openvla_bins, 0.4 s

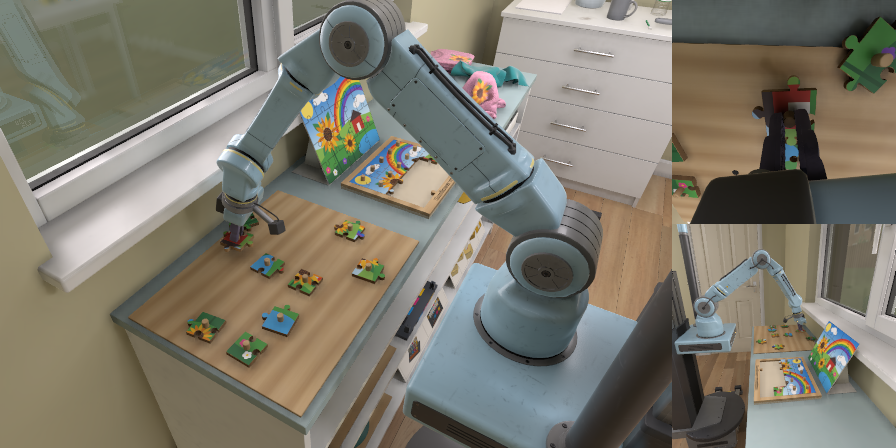R -210 22 991, -23 70 67, 29 -61 74, 11. Base. Camera 1504, 0 -77 -63

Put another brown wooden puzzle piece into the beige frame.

181 92 149 128 166 159 25 128 128 128
